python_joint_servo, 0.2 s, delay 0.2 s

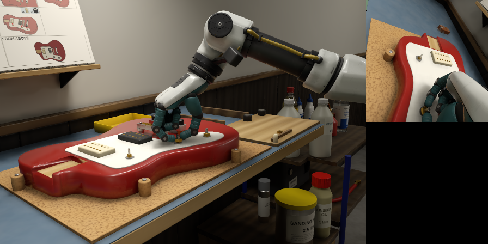R joints 25 13 88 31 -81 -28, 555 -261 54, 0 0 -100, 87 50 0, 2, tips 15 34 106, 20 58 109, 7 45 69, -10 40 63, -21 40 57. Torso joints 441. Base. Camera 343 369 258, 29 -93 -24, -96 -29 -4
arm.servo_j([0.438, 0.226, 1.542, 0.535, -1.407, -0.494])
arm.gripper.move(0.002)
arm.move_thumb(0.015, 0.034, 0.106)
arm.move_index(0.020, 0.058, 0.109)
arm.move_middle(0.007, 0.045, 0.069)
arm.move_ring(-0.010, 0.040, 0.063)
arm.move_little(-0.021, 0.040, 0.057)
torso.move(0.441)
base.move(0.000, 0.000, 0.000)

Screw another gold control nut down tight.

arm.servo_j([0.436, 0.224, 1.537, 0.534, -1.404, -0.495])
arm.gripper.move(0.007)
arm.move_thumb(0.020, 0.031, 0.106)
arm.move_index(0.018, 0.063, 0.108)
